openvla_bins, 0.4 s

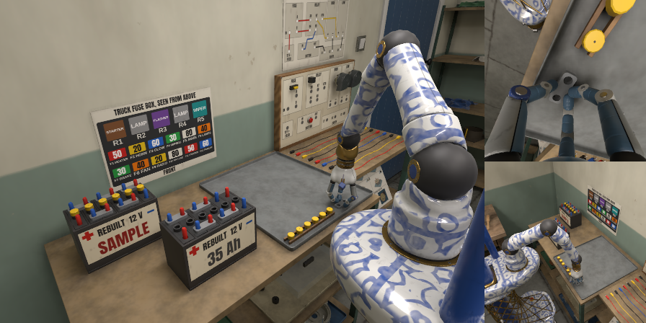R 363 147 1122, 3 89 45, -64 -32 70, 16, tips 0 -22 147, 7 11 142, -7 11 142. Base. Camera 666, -4 -89 -45

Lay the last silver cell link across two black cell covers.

128 115 122 128 128 128 1 128 128 128 126 129 128 130 128 127 128 128 128
